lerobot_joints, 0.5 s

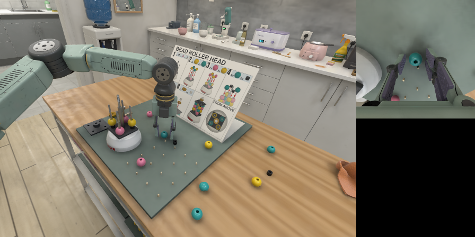R joints -29 108 90 96 72 88 -100, 718 -181 35, 0 0 -100, 56 -83 0, 43. Torso joints 602. Base. Camera 300 -506 470, 69 44 -57, 57 -82 6
{"j1.pos": -29.0, "j2.pos": 108.5, "j3.pos": 90.5, "j4.pos": 95.7, "j5.pos": 71.8, "j6.pos": 87.8, "j7.pos": -100.3, "grip.pos": 36, "t1.pos": 602.1, "forward.pos": 0.0, "left.pos": 0.0, "turn_left.pos": 0.0}

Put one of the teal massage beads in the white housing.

{"j1.pos": -29.0, "j2.pos": 108.5, "j3.pos": 90.5, "j4.pos": 95.7, "j5.pos": 71.9, "j6.pos": 87.8, "j7.pos": -100.3, "grip.pos": 15, "t1.pos": 602.1, "forward.pos": 0.0, "left.pos": 0.0, "turn_left.pos": 0.0}
